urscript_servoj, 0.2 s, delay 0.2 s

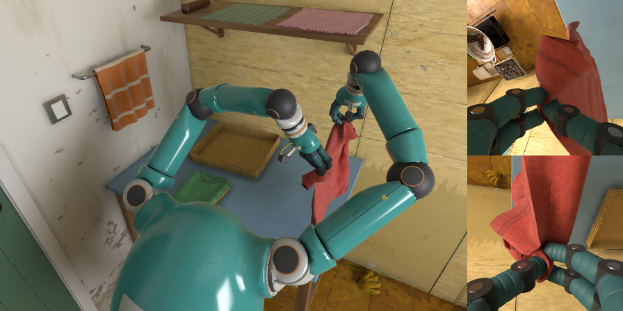R joints 156 73 -80 79 -69 99 123, 555 -209 1198, 37 18 -91, -22 97 10, 0, tips 0 -5 142, 12 7 144, -12 6 144. L joints 160 27 -63 87 -72 84 167, 330 -209 1165, 29 -41 -86, 50 83 -23, 0, tips 0 6 143, 12 -7 145, -12 -7 145. Torso joints 348. Base. Camera -355 -358 1718, 68 42 -60, 50 -87 -4
servoj([2.7157, 1.2785, -1.4044, 1.3841, -1.2036, 1.7330, 2.1514]) # right
rq_move(255) # right
set_thumb([0.000, -0.005, 0.142]) # right
set_index([0.012, 0.007, 0.144]) # right
set_middle([-0.012, 0.006, 0.144]) # right
servoj([2.7978, 0.4664, -1.0964, 1.5134, -1.2606, 1.4743, 2.9128]) # left
rq_move(255) # left
set_thumb([0.000, 0.006, 0.143]) # left
set_index([0.012, -0.007, 0.145]) # left
set_middle([-0.012, -0.007, 0.145]) # left
set_torso([0.348])
set_base([0.000, 0.000, 0.0000])

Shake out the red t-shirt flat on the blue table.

servoj([2.6777, 1.3419, -1.4057, 1.4584, -1.1966, 1.7169, 2.1684]) # right
set_thumb([0.000, 0.019, 0.127]) # right
set_index([0.012, -0.013, 0.134]) # right
set_middle([-0.012, -0.013, 0.134]) # right
servoj([2.7450, 0.4141, -1.1031, 1.5004, -1.2512, 1.4335, 2.8912]) # left
set_thumb([0.000, -0.020, 0.126]) # left
set_index([0.012, 0.015, 0.134]) # left
set_middle([-0.012, 0.014, 0.133]) # left
